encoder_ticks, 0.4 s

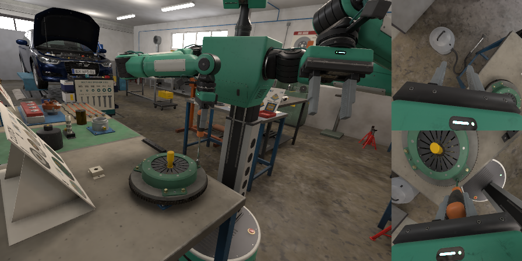R joints 81 8 -86 114 -98 97 144, 393 73 237, 1 -1 -100, -62 -78 1, 29. L joints 64 81 -45 126 71 -97 -116, 502 456 384, 43 21 -88, 42 -91 0, 45. Torso joints 732. Base. Camera 948 489 445, -74 -59 -33, -64 76 9
2964,2141,1073,3346,934,3155,3681,29,2777,2971,1538,3481,2859,948,726,45,732,0,0,2048

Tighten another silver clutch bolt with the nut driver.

2966,2141,1085,3351,936,3164,3796,0,2777,2971,1538,3482,2859,948,726,45,732,0,0,2048
